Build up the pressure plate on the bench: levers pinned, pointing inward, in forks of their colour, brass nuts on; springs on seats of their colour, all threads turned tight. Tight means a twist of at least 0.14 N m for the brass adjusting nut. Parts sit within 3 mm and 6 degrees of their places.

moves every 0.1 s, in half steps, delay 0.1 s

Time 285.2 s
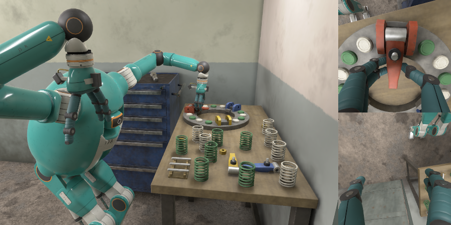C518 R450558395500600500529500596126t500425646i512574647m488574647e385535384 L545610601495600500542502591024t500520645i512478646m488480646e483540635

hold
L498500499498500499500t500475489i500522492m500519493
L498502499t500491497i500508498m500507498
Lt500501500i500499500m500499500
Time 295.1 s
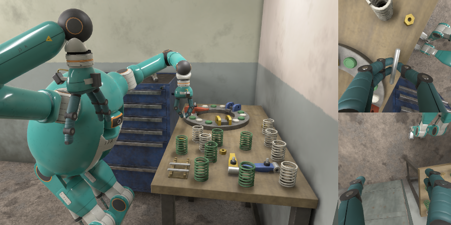C518 R450558395500600500529500596126t500425646i512574647m488574647e386535384 L518602542501600494402499478002t500511646i512491646m488491646e502539619

L490484379494442498500e556482391
L488486378494442498500e546482383
L487486380494444498500e534480380
L487486380496444499500e524480379
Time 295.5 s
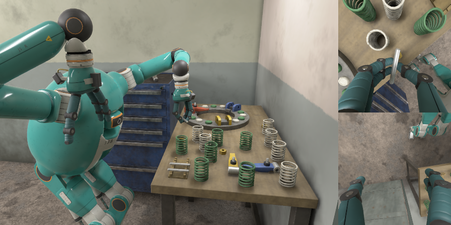C518 R450558395500600500529500596126t500425646i512574647m488574647e385535384 L515598516505600492420499440002t500511646i512491646m488491646e515535595

L489486381497444497500e513480375
L487490380497446497500e503486373
L487500380497448497500e492490373
L489518382497450497500e485500375
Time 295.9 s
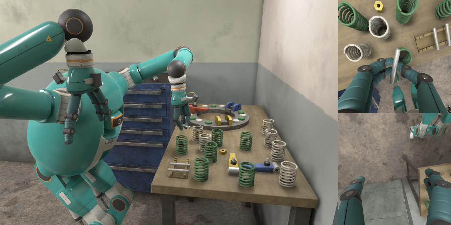C518 R450558395500600500529500596126t500425646i512574647m488574647e386535384 L513596489510599493451499413002t500511646i512491646m488491646e518531567

L490540391497454497500e480514382
L492562420497460497500
L495574451497466497500
L498564476497476497500
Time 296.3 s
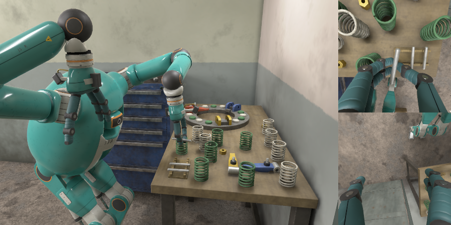C518 R450558395500600500529500596126t500425646i512574647m488574647e385535384 L511603467514599497483499401002t500511646i512491646m488491646e514534542

L499546491499484497500
L500522500
L500508500
hold
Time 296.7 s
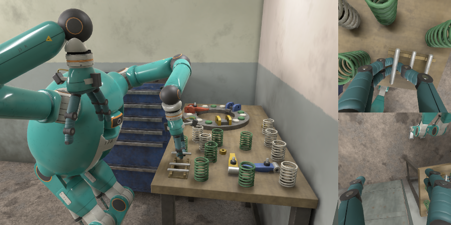C518 R450558395500600500529500596126t500425646i512574647m488574647e385535384 L511614464516599498496498400003t500511646i512491646m488491646e514539537

L499500502
L499500502
L502508501499500502500
L504518500
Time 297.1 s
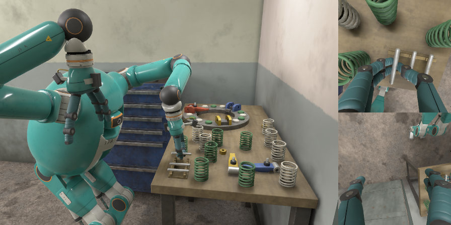C518 R450558395500600500529500596126t500425646i512574647m488574647e385535384 L511614464516599498496498400003t500511646i512491646m488491646e514539537

L506520500
L502516501
L500510500
hold
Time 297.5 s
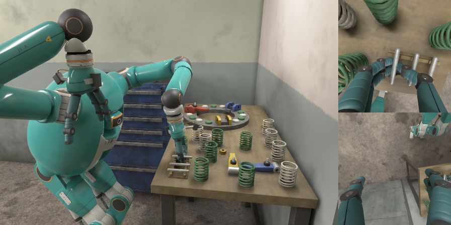C518 R450558395500600500529500596126t500425646i512574647m488574647e385535384 L511618464515599497496498400003t500511646i512491646m488491646e515541537

hold
hold
Lt500502500i500498500m500498501
Lt500506500i500494500m500494501
Lt500508500i500492500m500491501
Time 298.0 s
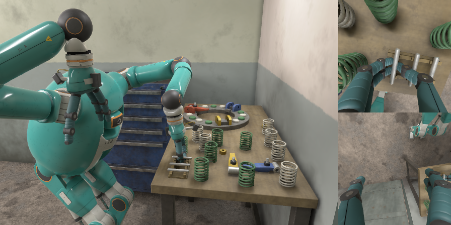C518 R450558395500600500529500596126t500425646i512574647m488574647e385535384 L511618464515599497496498400004t500511646i512490646m488491646e515542537

Li500493500
Lt500504500m500492500
Lm500493500
hold
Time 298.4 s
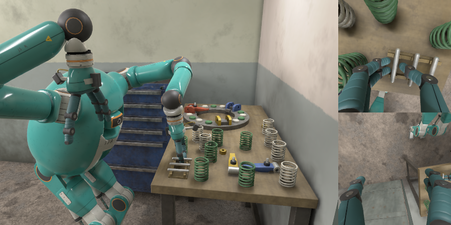C518 R450558395500600500529500596126t500425646i512574647m488574647e385535384 L511618464515599497496498400018t500519646i512483646m488483646e515542537

Lm500496501
Lm500497501
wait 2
L500498500m500498501
L500486500m500499501
L500474500500504504500
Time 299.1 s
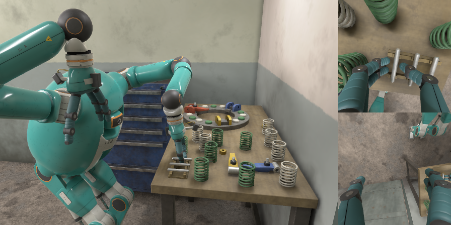C518 R450558395500600500529500596126t500425646i512574647m488574647e385535384 L511618464515599497496498400021t500519646i512482646m488479647e515541537

L502470501502510511500m500502500
L504470500504516518500m500503500
L504474500504516518500
L504480500505514515500
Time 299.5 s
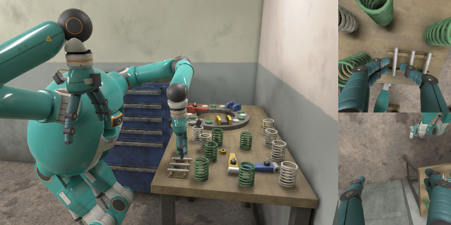C518 R450558395500600500529500596126t500425646i512574647m488574647e385535384 L512611464505600498488499401020t500519646i512482646m488481647e515541538

L503488499504508508500
hold
hold
L500500500500500500500
L500504500t500499500m500501500
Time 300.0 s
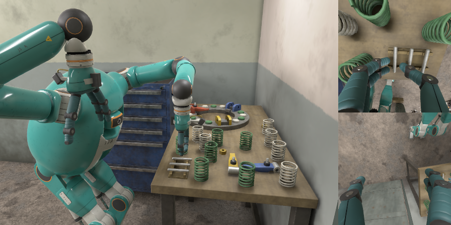C518 R450558395500600500529500596126t500425646i512574647m488574647e385535384 L512609464500600500483500401020t500519646i512482646m488482647e515541538

L498520499t500495498i500503499m500504498
L498538499t500499500i500501500m500501500
L499540497t500495498i500504499m500505499
L500532500t500491497i500507498m500507498
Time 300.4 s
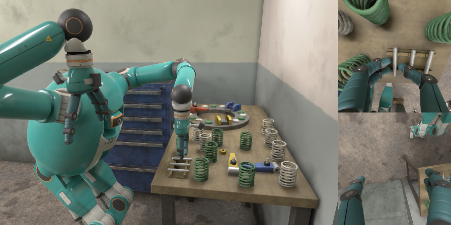C518 R450558395500600500529500596126t500425646i512574647m488574647e385535384 L512613464500600500483500401015t500516645i512484646m488484646e515544537

L500516500t500501500i500500501m500499500
Lt500504502i500498501m500497501
hold
hold
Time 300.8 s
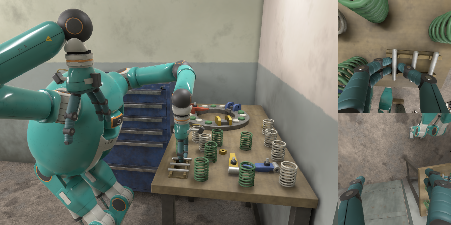C518 R450558395500600500529500596126t500425646i512574647m488574647e385535384 L512617463500600500483500401014t500516645i512485646m488485646e516546537

Lt500496500i500504500m500505500
Lt500495500m500505500
Lt500495500i500505500m500505500
Lt500496499i500503499m500503499
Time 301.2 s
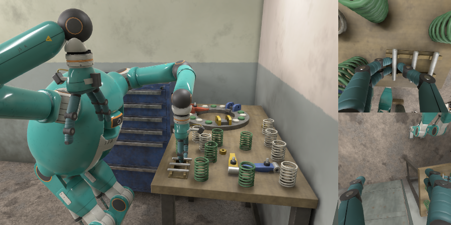C518 R450558395500600500529500596126t500425646i512574647m488574647e385535384 L512617463500600500483500401009t500514646i512487647m488488647e516546537

Lt500488494i500509496m500509496
Lt500485493i500512495m500512495
L502488501500504500500t500487494m500511496
L501468503500510500500t500487494i500512495m500512495
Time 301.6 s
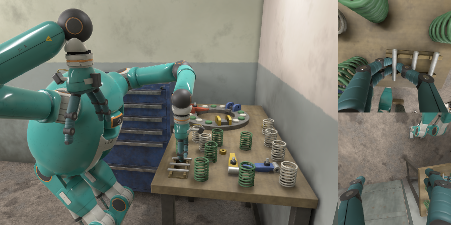C518 R450558395500600500529500596126t500425646i512574647m488574647e385535384 L512617464500600500483500402005t500511644i512488646m488489646e516546537

L503440514500518500500t500486493
L503414533500528500500
L505410562500538500500t500487494m500511495e508450565
L507428590500542500500e512456592
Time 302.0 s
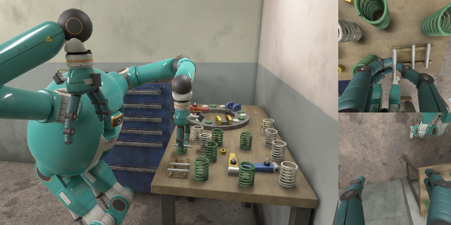C518 R450558395500600500529500596126t500425646i512574647m488574647e385535384 L512603468500600499466500406004t500511644i512489646m488489646e516540541

L510456610500544500500t500485493i500513495m500513495e514472610
L511480619500548500500t500483492i500514494m500514494
L511500624502550501500t500481490i500516493m500516493
L510508626502550501500
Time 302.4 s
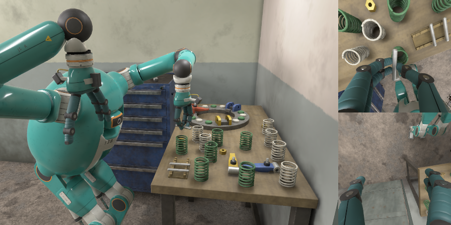C518 R450558395500600500529500596126t500425646i512574647m488574647e385534384 L514595493501600499436500423004t500511644i512489646m488490646e519534564

L510510626500550500500i500515493
L511510624500550500500t500482491m500515493e474512625
L511510624502552501500e463512621
L511510624502552501500e451512618
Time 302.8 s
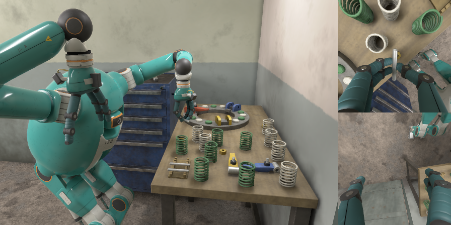C518 R450558395500600500529500596126t500425646i512574647m488574647e385535384 L516597520501600498412500452004t500511644i512489646m488490646e516537592

L511512624500552500500e439514618
L510512626500552500500e426510611
L510510626502550501500
L511510624502548501500
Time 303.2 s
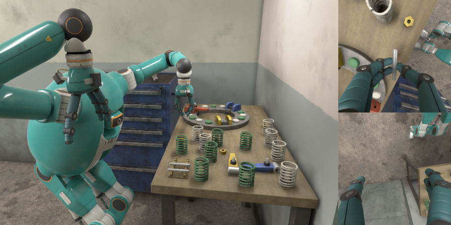C518 R450558395500600500529500596126t500425646i512574647m488574647e385535384 L518599544500600498401500484004t500511644i512489646m488490646e503540618

L511512624500548500500
L511514624500546500500
L511520618501542498500
L510526604503538499500
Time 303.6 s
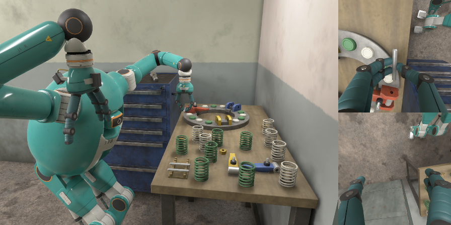C518 R450558395500600500529500596126t500425646i512574647m488574647e385535384 L521602571499600497402500519004t500511644i512489646m488490646e482540636

L506530579502530501500t500485493i500512495m500513494
L503532548502520501500t500489495i500510496m500510496
L502526522500512500500
hold
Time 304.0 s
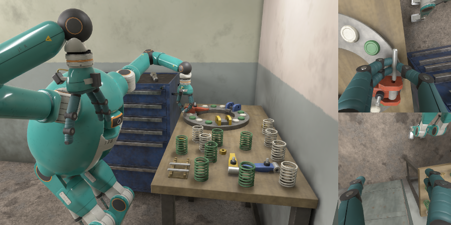C518 R450558395500600500529500596126t500425646i512574647m488574647e385535384 L522609589499600498409500541004t500511645i512489646m488490646e470539641

hold
hold
L503498503503502499500
L507498509
L507500509
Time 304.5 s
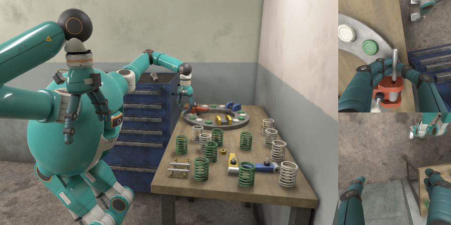C518 R450558395500600500529500596126t500425646i512574647m488574647e385535384 L522610590499600499409500542005t500511645i512489646m488490646e469539641

L504502508
L502504505e499508504
L502504505
L504500506
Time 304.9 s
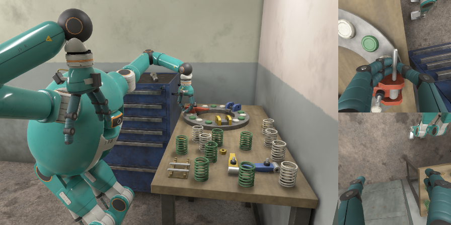C518 R450558395500600500529500596126t500425646i512574647m488574647e385535384 L523610591500600499410500543005t500511645i512489646m488490646e469540642

L504500508
L503498510
L505498510
L505498510
